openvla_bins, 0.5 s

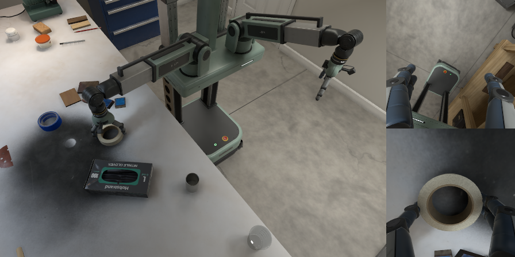R -381 21 1102, -2 58 82, -99 9 -9, 103, tips 0 -62 146, 12 58 147, -12 59 147. L 586 -193 1100, -2 58 82, -45 73 -52, 126, tips 0 75 145, 12 -74 147, -12 -74 147. Camera 1848, 2 -58 -82

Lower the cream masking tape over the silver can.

169 117 68 128 130 131 179 128 128 128 128 128 128 128 128 128 128 128 128 128 128 128 255 128 128 128 128 128 128 128 128 128
